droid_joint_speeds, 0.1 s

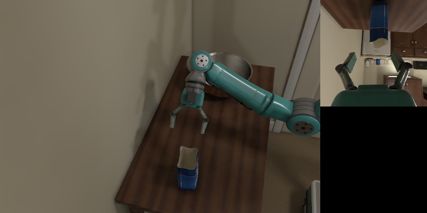R joints 3 42 77 53 -111 104, 993 134 948, -1 75 -66, -100 -7 -7, 90. Camera 822 757 1709, 27 -66 -70, -95 -31 -7

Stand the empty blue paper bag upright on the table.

[0.09, 0.06, -0.02, 0.14, 0.00, -0.01, 0.06]
